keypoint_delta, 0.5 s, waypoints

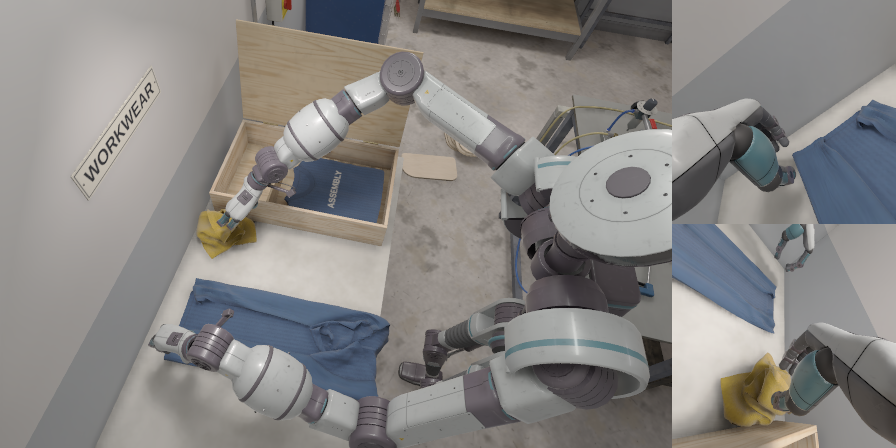R -254 1158 765, -31 92 25, -61 1 -80, 42, tips 22 27 154, 30 89 155, 6 89 155. L -356 1171 336, -12 99 3, 96 12 -26, 37, tips 21 -29 153, 30 -87 155, 6 -87 154. Base. Camera 2146, 5 84 54, 100 -6 0

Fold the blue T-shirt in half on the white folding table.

R501500500501499503495499496t500500500i500499500m500499500 L485506501502501499493499501t500499500m500500500 B500500500
